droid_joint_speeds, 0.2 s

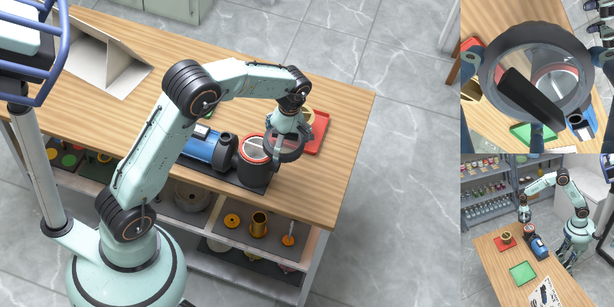R joints 25 25 97 2 55 -154, 463 -210 233, 0 0 -100, -63 78 0, 116, tips 0 -67 148, 57 33 147, -57 32 147. Torso joints 316. Base. Camera -503 -555 1625, 50 27 -82, 50 -86 2

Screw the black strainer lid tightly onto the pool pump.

[-0.33, -0.33, 0.29, -0.03, 0.04, -0.12, 0.29, 0.000, 0.000, 0.000, 0.000, 0.000, 0.000, 0.000, 0.000, 0.000, 0.000, 0.000, 0.000, 0.00]
